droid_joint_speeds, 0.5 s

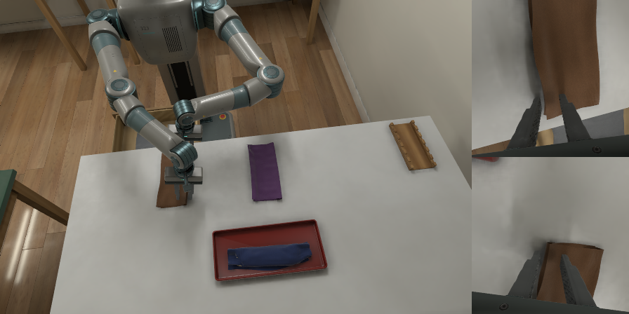R joints 91 -11 -100 33 -93 88 -134, 781 35 887, 10 -20 -98, -4 -98 19, 36. L joints 83 28 -85 104 87 -83 74, 584 44 887, 0 -19 -98, -3 -98 19, 33. Torso joints 653. Base. Camera 1259 242 1934, -51 1 -86, 11 99 -6

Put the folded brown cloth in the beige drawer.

[-0.02, -0.01, -0.01, -0.01, -0.01, -0.02, 0.00, 0.72, -0.02, 0.00, -0.01, -0.01, -0.02, 0.01, -0.01, 0.74, 0.000, 0.000, 0.000, 0.000]
